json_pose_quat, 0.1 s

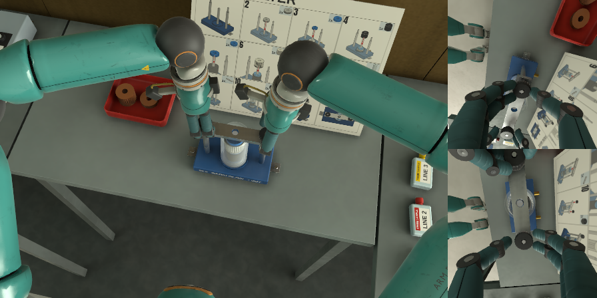R 486 -102 166, 1 13 -99, 99 -13 -1, 33, tips 0 -26 145, 12 25 147, -12 24 146. L 499 21 167, -1 -12 -99, 99 15 -3, 20, tips 0 20 145, 12 -18 146, -12 -17 146. Base. Camera 116 -65 905, 40 5 -91, 13 -99 0
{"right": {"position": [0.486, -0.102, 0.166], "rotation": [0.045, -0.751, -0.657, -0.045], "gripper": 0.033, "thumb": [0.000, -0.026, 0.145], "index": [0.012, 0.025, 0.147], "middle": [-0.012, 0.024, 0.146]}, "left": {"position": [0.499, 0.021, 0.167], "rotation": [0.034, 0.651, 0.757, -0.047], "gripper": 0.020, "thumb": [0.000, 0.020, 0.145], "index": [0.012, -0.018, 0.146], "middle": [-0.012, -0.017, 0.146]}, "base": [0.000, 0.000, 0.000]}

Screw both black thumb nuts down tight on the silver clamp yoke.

{"right": {"position": [0.486, -0.103, 0.166], "rotation": [0.031, -0.568, -0.821, -0.053], "middle": [-0.012, 0.025, 0.147]}, "left": {"position": [0.499, 0.020, 0.166], "rotation": [0.049, 0.813, 0.579, -0.038], "gripper": 0.005, "thumb": [0.000, 0.003, 0.139], "index": [0.012, -0.005, 0.141], "middle": [-0.012, -0.007, 0.142]}}
